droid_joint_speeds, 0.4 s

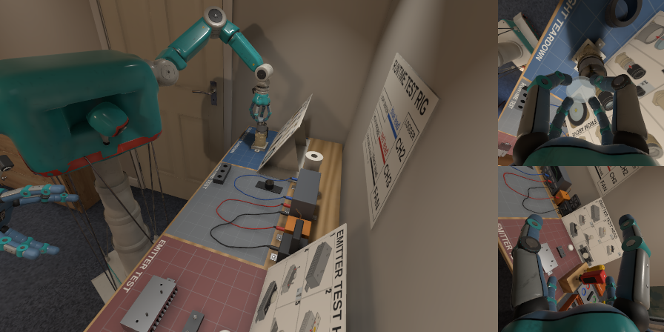R joints 25 76 -21 127 86 -30 80, 465 -224 311, 60 72 -34, 79 -60 12, 126, tips 0 -73 123, 72 0 123, 0 72 123, -72 0 123. L joints 18 125 -60 102 -55 51 89, 230 649 172, -1 -2 -100, -32 95 -1, 39, tips 0 26 122, 26 0 122, 0 -26 122, -26 0 122. Torso joints 531. Base. Camera 911 -224 664, -52 63 -58, 74 67 5

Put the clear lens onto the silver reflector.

[-0.01, 0.00, 0.00, 0.00, 0.01, 0.00, -0.01, 0.00, 0.000, 0.000, 0.000, 0.000, 0.000, 0.000, 0.000, 0.000, 0.000, 0.000, 0.000, 0.000, -0.03, -0.13, -0.02, -0.18, 0.01, 0.00, -0.04, 0.81, 0.000, 0.000, 0.000, 0.000, 0.000, 0.000, 0.000, 0.000, 0.000, 0.000, 0.000, 0.000, 0.000, 0.000, 0.000, 0.000]
